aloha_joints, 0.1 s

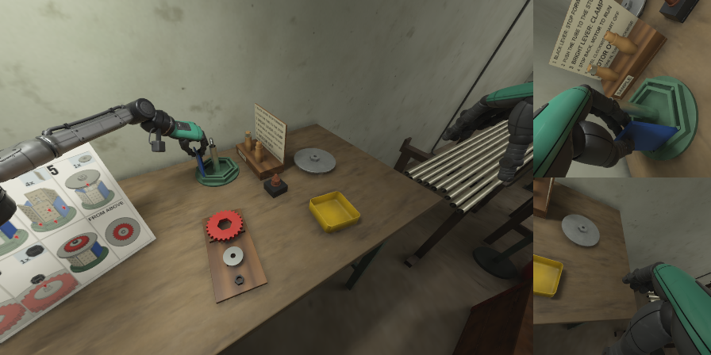R joints 141 94 -107 124 85 -84 31, 410 -356 306, 0 0 -100, 100 0 0, 96, tips 15 -12 123, 21 106 124, 4 106 125, -13 107 122, -28 104 102. L joints 88 39 -88 55 109 -47 -62, 697 239 111, 31 12 -94, -45 89 -4, 6, tips 15 -37 125, 24 -58 126, 7 -57 125, -10 -42 56, -22 -42 51. Torso joints 282. Base. Head 0 36. Camera 125 0 495, 76 0 -66, 0 -100 0
[1.538, 0.676, -1.530, 0.968, 1.895, -0.818, -1.085, 0.06, 0.015, -0.037, 0.125, 0.024, -0.058, 0.126, 0.007, -0.057, 0.125, -0.010, -0.042, 0.056, -0.022, -0.042, 0.051, 2.463, 1.633, -1.866, 2.171, 1.486, -1.466, 0.545, 1.00, 0.015, -0.012, 0.123, 0.021, 0.106, 0.124, 0.004, 0.106, 0.125, -0.013, 0.107, 0.122, -0.028, 0.104, 0.102, 0.282, 0.000, 0.000, 0.000, -0.001, 0.628]

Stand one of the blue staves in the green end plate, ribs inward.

[1.538, 0.677, -1.530, 0.968, 1.894, -0.818, -1.085, 0.17, 0.015, -0.031, 0.125, 0.024, -0.063, 0.126, 0.007, -0.062, 0.125, -0.010, -0.040, 0.058, -0.021, -0.041, 0.051, 2.463, 1.633, -1.866, 2.170, 1.486, -1.466, 0.545, 1.00, 0.015, -0.012, 0.123, 0.021, 0.106, 0.124, 0.004, 0.106, 0.125, -0.013, 0.107, 0.122, -0.028, 0.104, 0.102, 0.282, 0.000, 0.000, 0.000, -0.002, 0.628]
